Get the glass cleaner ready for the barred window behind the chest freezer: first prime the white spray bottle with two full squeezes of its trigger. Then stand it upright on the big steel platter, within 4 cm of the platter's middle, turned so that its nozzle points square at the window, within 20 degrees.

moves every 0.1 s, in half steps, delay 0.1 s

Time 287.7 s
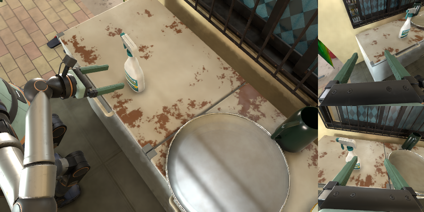C562 R468670372572546552560497420080e434652268 L349672475588542521521503402080e282718462

R488540602
R484542599502502501500
R482542592502504501500e526462629
R481538580e534498614
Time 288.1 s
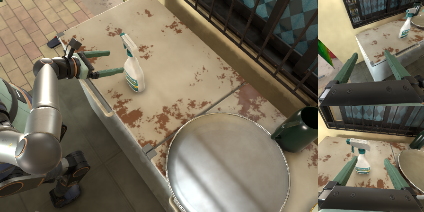C562 R466679394573547550557499418080e439632294 L349672475588542521521503402080e282718463

R481532563502502501500e535520586
R489518534e523518547
R497506512
hold
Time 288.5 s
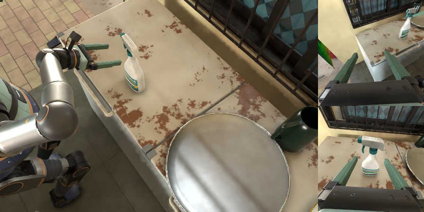C562 R463685405573547549556500417080e445633313 L349672475588542521521503402080e282718462

hold
R518512517502498499500
R539526533503498497500
R556536546503500495500
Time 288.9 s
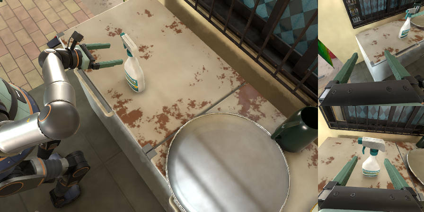C562 R465686408573546551557500418080e446634314 L349672475588542521521503402080e282718462

R560536547503498495500e529548532
R552530539503498497500e529554522
R540522527502500499476e523544514
R524512512e514526504
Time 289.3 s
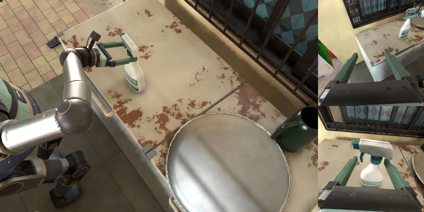C562 R477693416574543551557500418080e451643320 L349672475588542521521503402080e282718462

R511504499
R506500493
hold
R501500498500500500500
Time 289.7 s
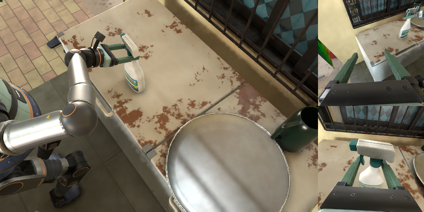C562 R479694417574542552557500418058e453646320 L349672475588542521521503402080e282718462

R501500498500500500490
R501500498500500500490
R499500502502500501490
R499500502502500501490
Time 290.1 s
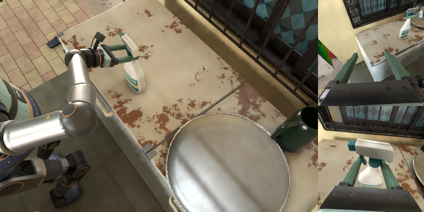C562 R479695416575542551557499418053e453646320 L349672475588542521521503402080e282718462

R499500502502500501490
R497498505
R494498509501500502520
hold
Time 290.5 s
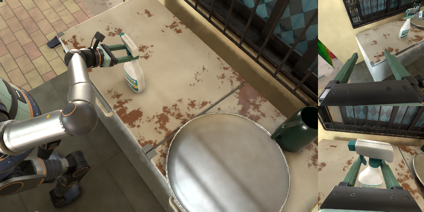C562 R479695417575542551557499418053e453646321 L349672475588542521521503402080e282718462

hold
R500502500
R500502500500500500484
R503502497
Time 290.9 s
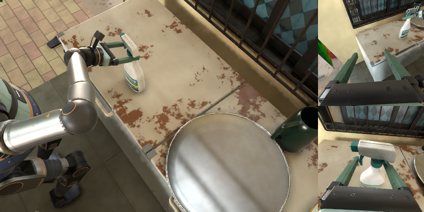C562 R479694418574542552557500418068e452646321 L349672475588542521521503402080e282718462

R506500491500500500467
hold
hold
hold
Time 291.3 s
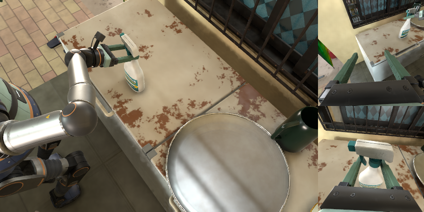C562 R479694417574542551557500418052e453646320 L349672475588542521521503402080e282718462

R500500500502500501490
R497500503502500501490
R494500507500500500520
R494500507
hold
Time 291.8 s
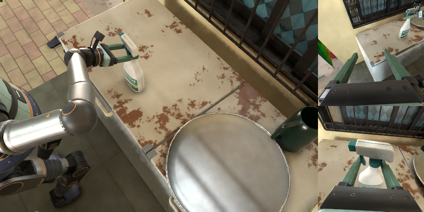C562 R479694418575542552557499418063e452646321 L349672475588542521521503402080e282718462

hold
hold
R499500502
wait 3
R499514502500484500500
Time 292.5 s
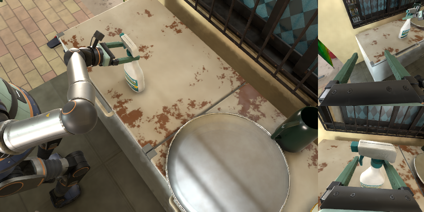C562 R479694418575542552557500418072e452646322 L349672475588542521521503402080e282718462

R499526504500468500500
R501526498502460501500
R499520498502460501500
R502510494499460502500
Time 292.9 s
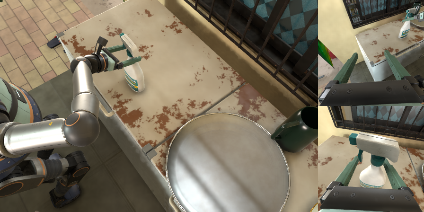C562 R479699418561542567574500433072e454651309 L349672475588542521521503402080e282718462

R504504493499460502488
R502498492500462500500
R502494494500464500500
R501494498500478500500
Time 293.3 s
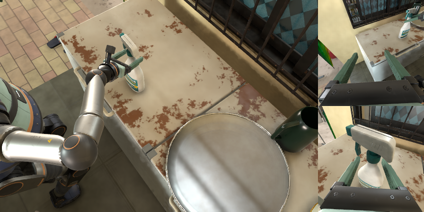C562 R479700416542542580589500453061e453653300 L349672475588542521521503402080e282718462

R500496500502492501500
hold
R500500500500500500460
R500500500500500500460
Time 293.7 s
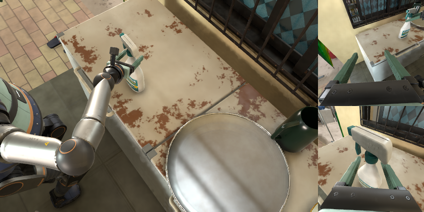C562 R479699416534542584593500463060e452652298 L349672475588542521521503402080e282718462

R500500500500500500460
R500500500499500502466
hold
hold
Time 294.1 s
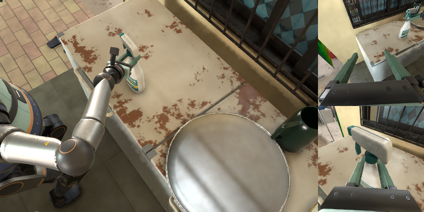C562 R479699416534542584593500463031e452651298 L349672475588542521521503402080e282718462

hold
hold
R506478493500506500500
R517456484500512500500
R536438464501520498500
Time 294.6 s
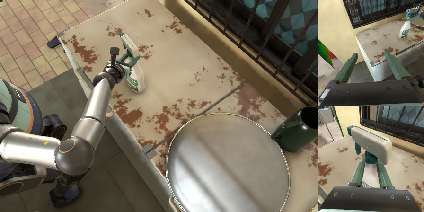C562 R480698415535543583592501461030e451650298 L349672475588542521521503402080e282718462

R555438440501530498500
R572452424501536498500
R575466419502538499500
R577478419502538499500
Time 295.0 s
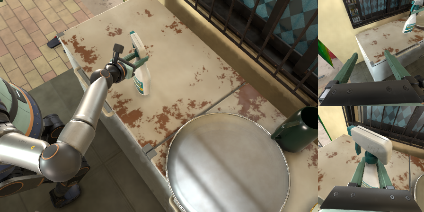C562 R491687404551543574583500444030e446644291 L349672475588542521521503402080e282718462

R578482417502538499500
R576484417501538498500
R576486415501538498500
R576490415501538498500
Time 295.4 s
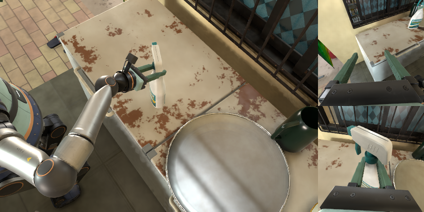C562 R508684386570543557563500423030e444647284 L349672475588542521521503402080e282718462

R574492414501536498500
R574492414501538498500
R572496414500538500500
R572498414500538500500
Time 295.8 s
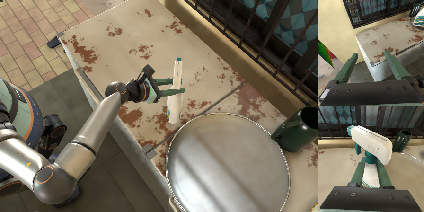C562 R524683367583542536540500408030e443649282 L349672475588542521521503402080e282718462

R572498414500538500500
R570498415501536498500
R570500413501536498500
R571504411500538500500
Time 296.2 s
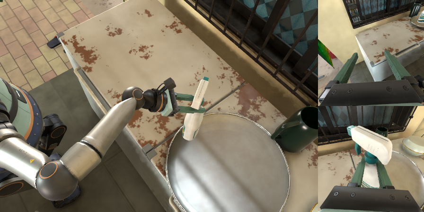C562 R540684348590543511513500401030e445649284 L349672475588542521521503402080e282718462

R569506413498538499500
R566508414498538499500
R565512418500536500500
R563518419500536500500
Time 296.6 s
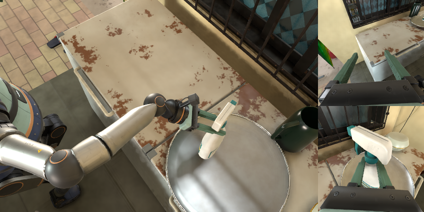C562 R558687327589543483481500402030e450650294 L349672475588542521521503402080e282718462

R554526429499532498500
R537532452499520498500
R522534473
R506520491
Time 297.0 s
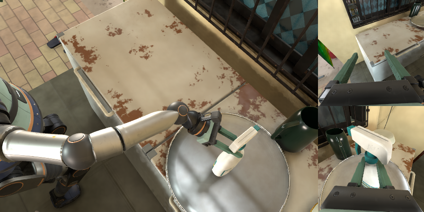C562 R568694313584542466463500407030e455655303 L350672475588542521521503402080e282718462

hold
R498494501500500500500
hold
hold
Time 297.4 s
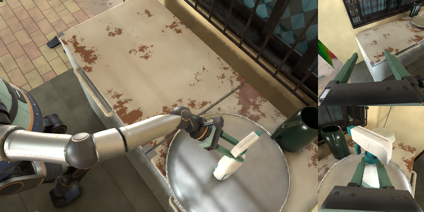C562 R569696313584542466463500407030e455656303 L349672475588542521521503402080e282718462

hold
hold
R498494501
R497494503
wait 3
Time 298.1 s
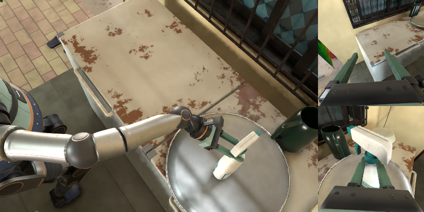C562 R569696313584543466463500407030e455656303 L349672475588542521521503402080e282718462

R498496499
R498500499
R498506499
R498508501
R498506501
R498506501
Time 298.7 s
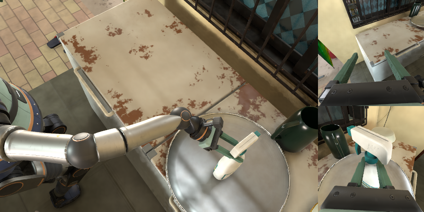C562 R569698313584542466463500407030e455656303 L350672475588542521521503402080e282718462

R498510499
R500496500
hold
hold
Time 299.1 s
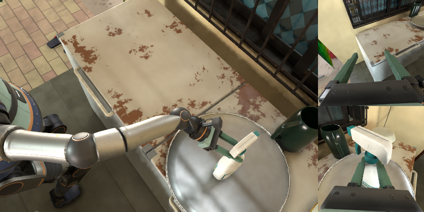C562 R569698313584542466463500407030e455656303 L349672475588542521521503402080e282718462

hold
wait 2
R498500499500500500512
hold
hold
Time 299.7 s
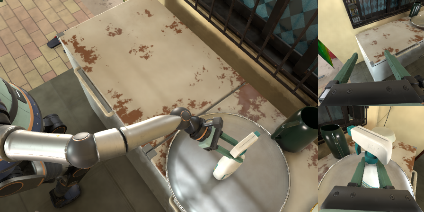C562 R569697313584542466463500407036e455656303 L349672475588542521521503402080e282718462

R500502500
R493498502500500500538
R477490510
R456480517
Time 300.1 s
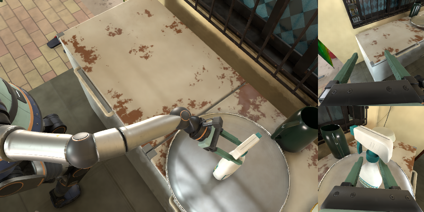C562 R568697313584542466463500407051e455656303 L349672475588542521521503402080e283718462

R433468526
R419460532
R412456535
R415458533
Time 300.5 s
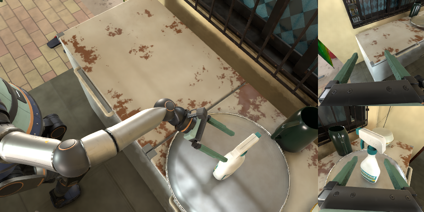C562 R555691318584542467463500407080e450649295 L349672475588542521521503402080e282718462

R429466527
R449476520
R475488510
hold
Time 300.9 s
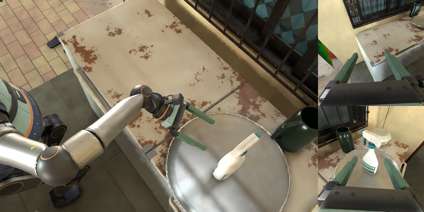C562 R540683324584542467463501407080e445643290 L349672475588542521521503402080e282718462

hold
hold
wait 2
R502502501
hold
